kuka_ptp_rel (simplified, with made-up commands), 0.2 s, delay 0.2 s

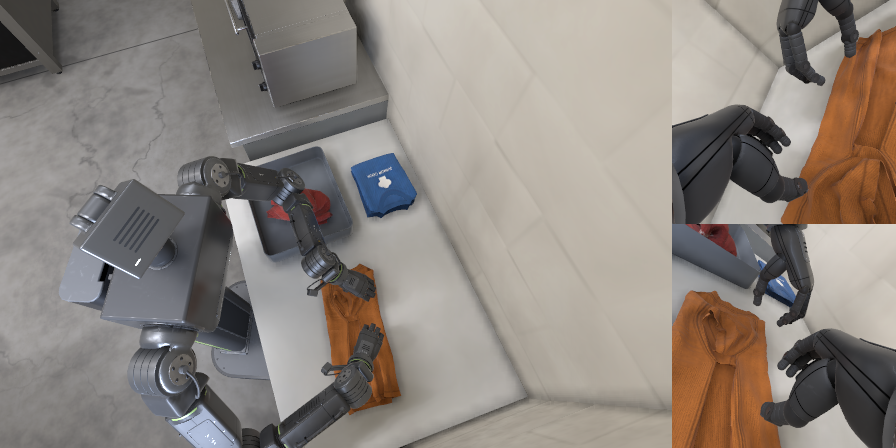R joints 24 38 -36 104 73 -61 -39, 468 -101 107, 6 17 -98, 30 94 18, 40, tips 13 13 104, 18 65 105, 3 66 105, -11 66 102, -23 67 92. L joints 26 27 -58 120 5 -77 41, 447 29 107, 15 3 -99, -91 39 -13, 39, tips 13 -13 105, 17 -65 106, 3 -65 105, -10 -66 102, -24 -67 92. Torso joints 794. Base. Camera 448 -218 1208, -7 39 -92, 100 5 -5

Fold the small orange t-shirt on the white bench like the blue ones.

R: GRIP(39.9)
L: PTP_REL {A1 4.27, A2 -3.37, A3 0.80, A4 -8.24, A5 5.06, A6 1.67, A7 -3.83}
L: GRIP(39.5)
